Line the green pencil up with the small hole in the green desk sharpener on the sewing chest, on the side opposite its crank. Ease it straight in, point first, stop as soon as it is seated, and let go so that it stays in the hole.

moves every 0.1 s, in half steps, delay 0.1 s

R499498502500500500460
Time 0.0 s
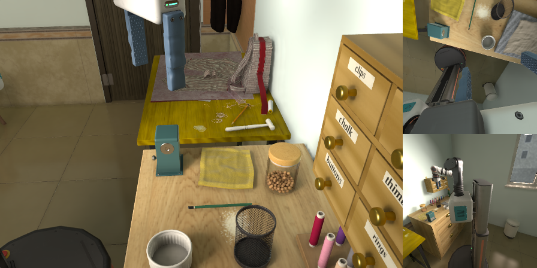C533 R477548371500600500557500418096e421515339

R503506504500502500460
R511516505500508500460
R524534510500516500460
R537554515500522500460
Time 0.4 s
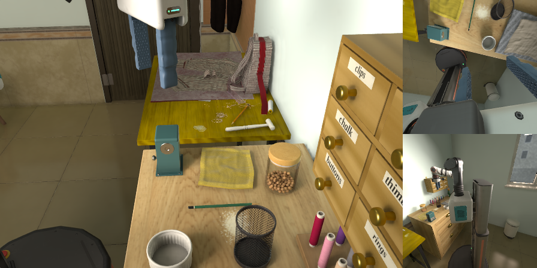C533 R479552372500600500552500414053e423517339

R547576517500528500471
R553592520498532499500
R553600520498532499500
R549602518498532499500
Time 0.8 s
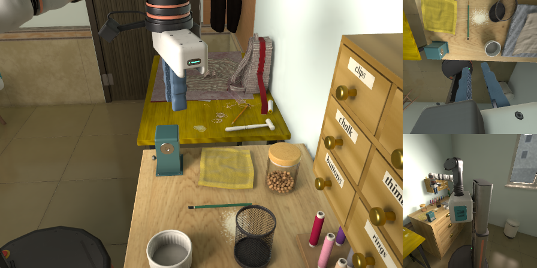C533 R491571375499600500531500405024e431521342

R544604516499528497500
R539606516499524497500
R534610513501520498500
R528612512499516497500
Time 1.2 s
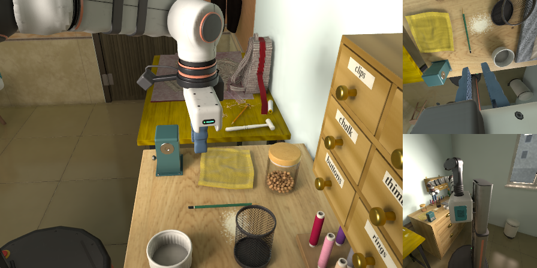C533 R499595378498600500513500401024e440518353

R521608508499514497500
R515598505499510497500
R509584505
R504568505499502497500
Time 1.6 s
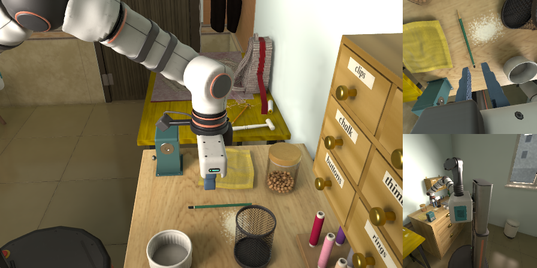C533 R502617379498600499506500400024e449521367

R503548504
R499530502
R500514500501500498500
hold
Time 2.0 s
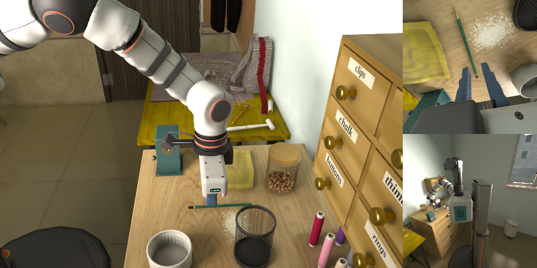C533 R503625379499600500506500400024e453524372

R497498501
hold
hold
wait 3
R495496502
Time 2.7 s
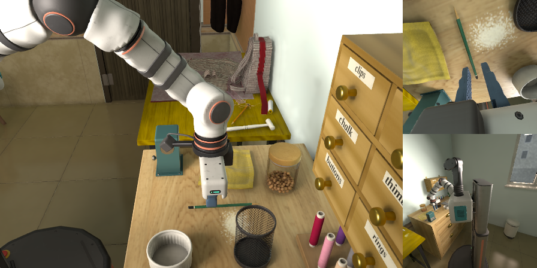C533 R503625379499600500506500400024e453524372

hold
hold
hold
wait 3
R498510499
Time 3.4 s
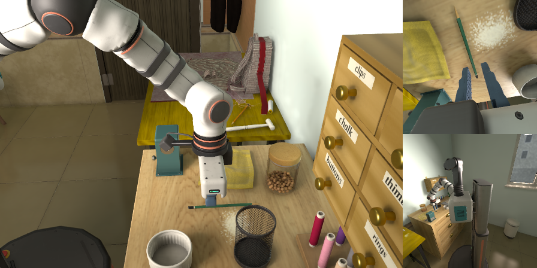C533 R503625379499600500506500400024e452524371

R496522498500502500500
R498528499
R500528500
R498522499
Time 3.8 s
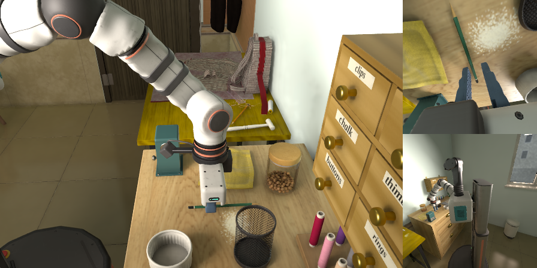C533 R503631379499600500505500400024e455527376

R497512501
R497504501
hold
hold
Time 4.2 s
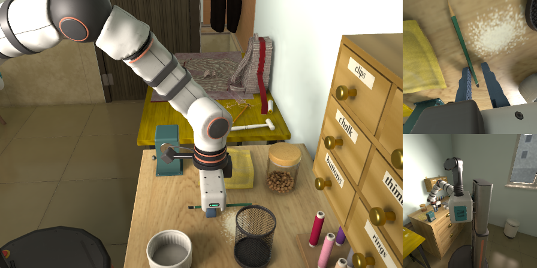C533 R503633379499600500505500400024e455529377

R497500501500500500476
hold
hold
hold
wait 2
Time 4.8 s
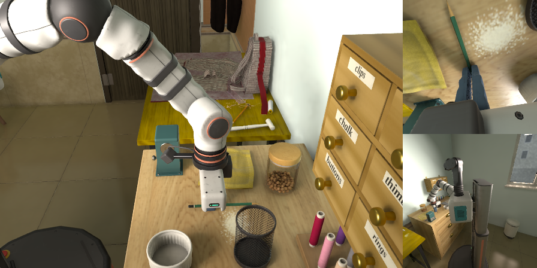C533 R503633379499600500505500400005e455529377

R496492498
R496480498500498500500
R492458498499490502500
R484434496499478506500
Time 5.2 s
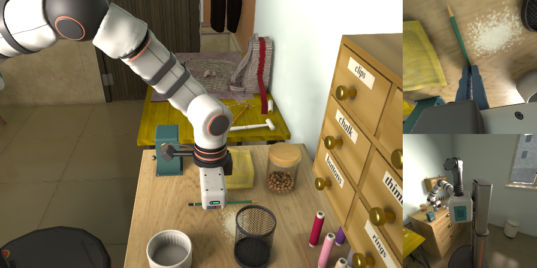C533 R502628379499600500508500400005e454526373

R474428489501458512500
R462438483504434518500
R455458479507420522500
R453478478511416523500
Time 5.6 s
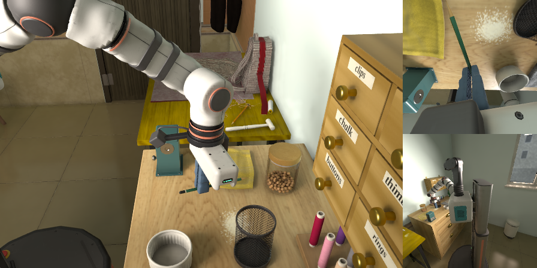C533 R496616375488599499550506414005e448522362

R452490480512418524500
R455496482514424521500
R462498487515436519500
R469498491514448516500
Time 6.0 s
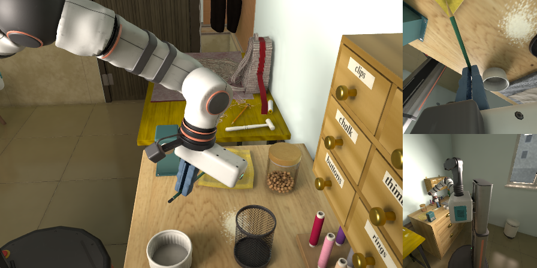C533 R487614371472596499586524456005e446524358

R477500497511462510500
R487500500508476506500
R491498500504488505500
hold
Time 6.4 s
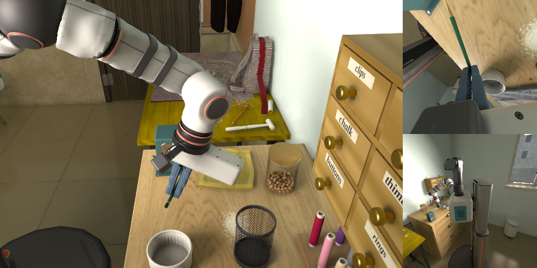C533 R484615371466594498592532476005e447524359

hold
hold
R493498501504490502500
R487498504506480505500
R480500512512470508500
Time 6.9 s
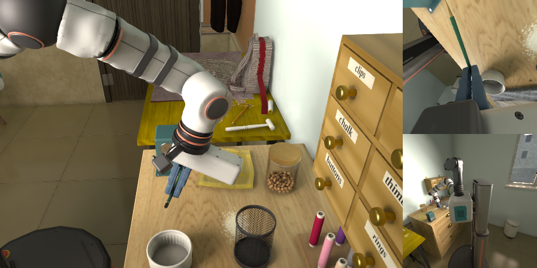C533 R483614371465594498592534482005e447524359

R477500519513466509500
R482498522510476507500
R491498522504490505500
R495498513
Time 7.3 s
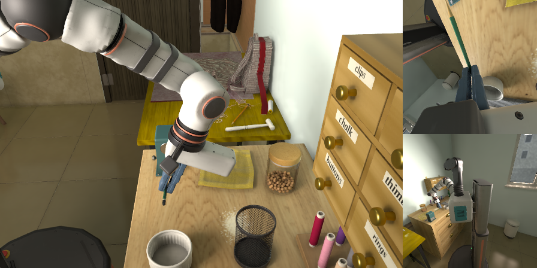C533 R479614375460592498592540503005e449522364

R497498505
hold
hold
hold
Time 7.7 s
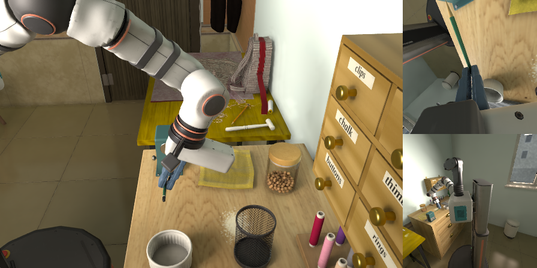C533 R479614376460591498591540503005e449521365

R497500501500498500500
hold
hold
hold
R498498504
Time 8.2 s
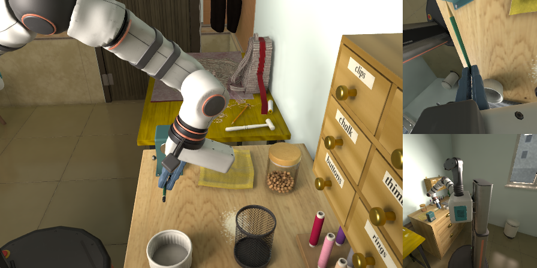C533 R479615376460591498591540504005e449521365

R497496505
R497496510
R496496512
R496498512
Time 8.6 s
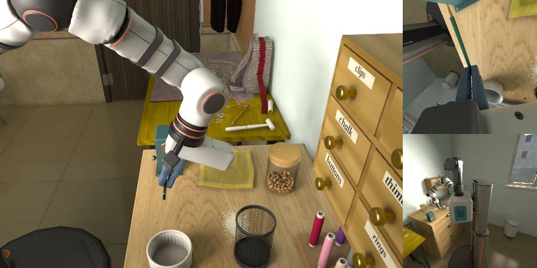C533 R479614378460591497591541504005e449521367

R498498513
R498498513
R498498513
R496498512
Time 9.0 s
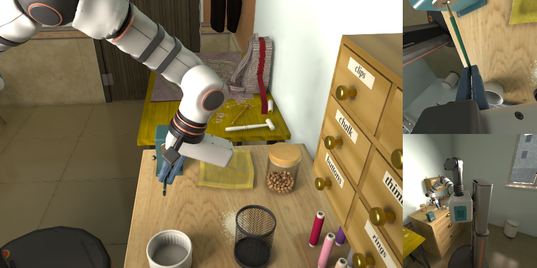C533 R479614380460591497591540504005e450520370

R496498512
R498500513
R498500513
R498498513
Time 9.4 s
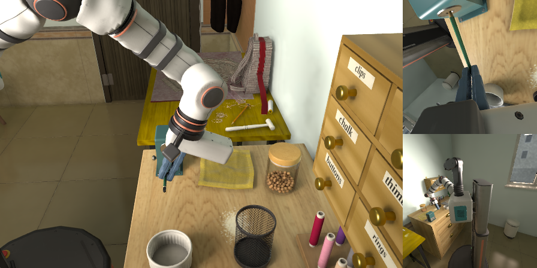C533 R479614383460591497591541504005e450519373

R497498510
R497498510
R496498512
R498498513
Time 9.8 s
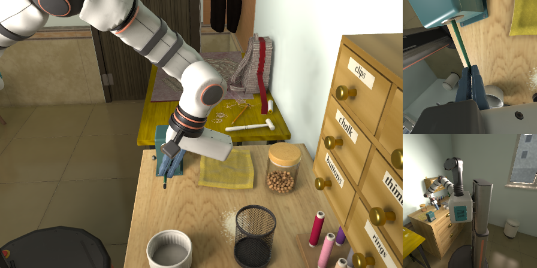C533 R478614385460591498591540504005e451518375

R498500513
R498500513
R498498513
R496498512
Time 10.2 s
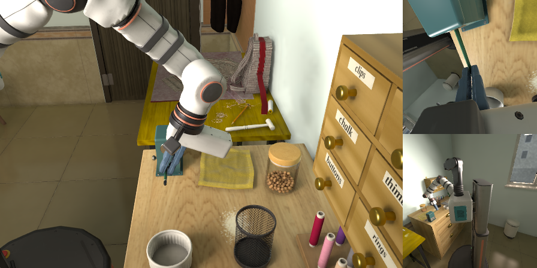C533 R478614388460591497591541504005e451518378

R496498512
R497498510
R498498508
R499498506
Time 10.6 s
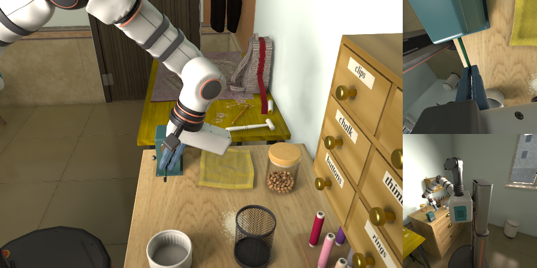C533 R478614390460591498591541504005e452517380

R497498505
R497500505
R497500505
R496498507
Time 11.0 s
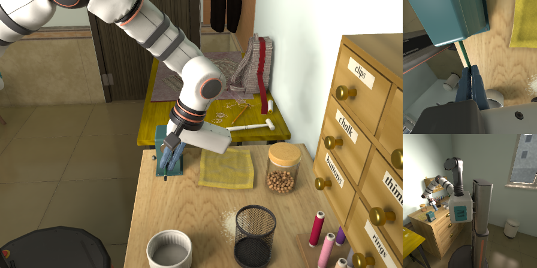C533 R478614390460591498591540504005e452517382

R497498510
R498498504
hold
R496500503
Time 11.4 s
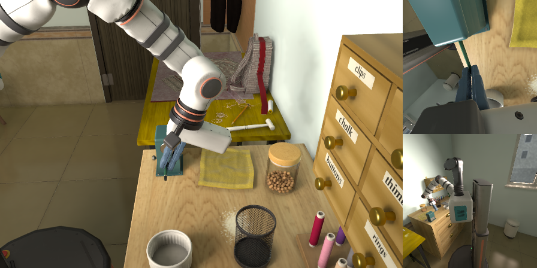C533 R478614390460591497591540504005e452517382

hold
R498500504
hold
hold
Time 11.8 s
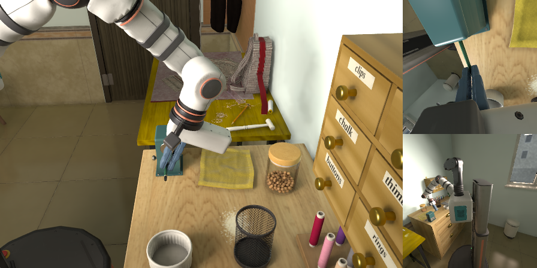C533 R478614390460591497591541504005e452517382

R498504504506500501500
R496508503513500500500
R496508503516500499500
R496508503516500499500
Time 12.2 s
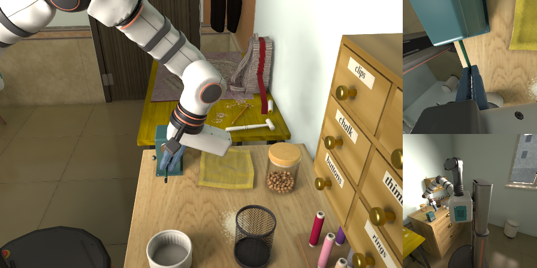C533 R478616390459591504591540507005e452518379

hold
R499500502
hold
hold
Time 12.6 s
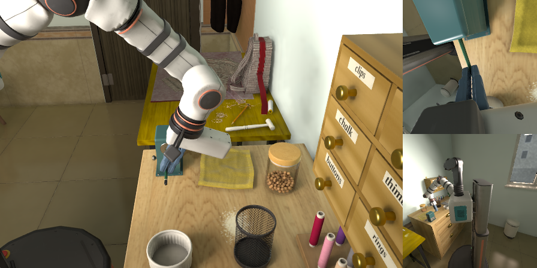C533 R478616391459591507591540509005e452519377

R499500502502500501518
hold
hold
hold
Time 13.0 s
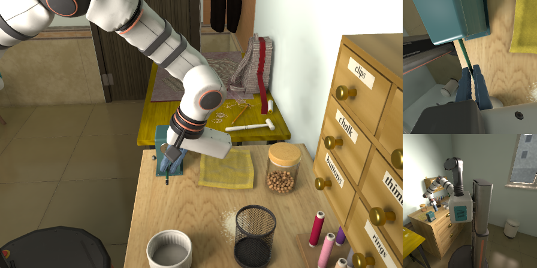C533 R478616391459591508591540509024e452519378

R497500501
hold
R498496499
R499486497
R505470491
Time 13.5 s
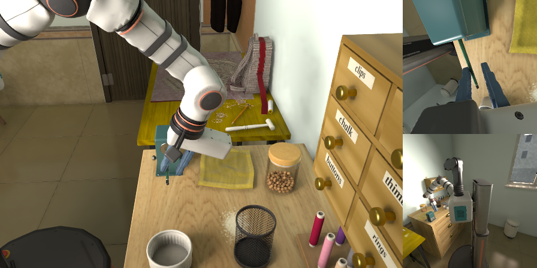C533 R479616390459591508591540509024e452519377

R514452482
R519442476
R521442472
R517450475
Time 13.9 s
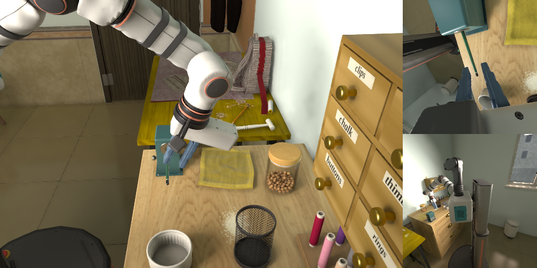C533 R482605386459591508591540509024e449516371

R511464483
R506480492
R502492496
hold
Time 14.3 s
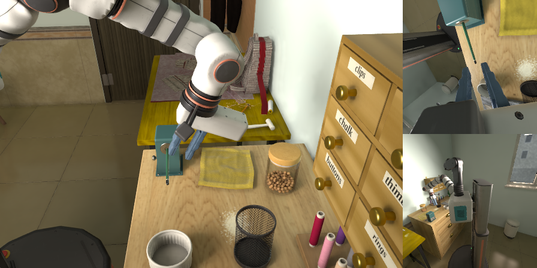C533 R485599383459591508591540509024e448516370

hold
hold
hold
hold
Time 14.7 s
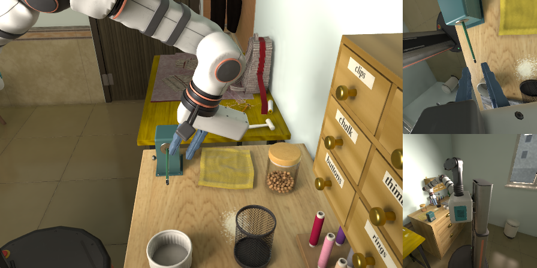C533 R485599383459591508591540509024e448516370

hold
hold
hold
hold
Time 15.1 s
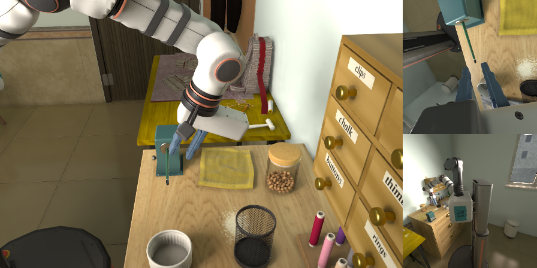C533 R485599383459591508591540509024e448516370

hold
hold
R497498501
done
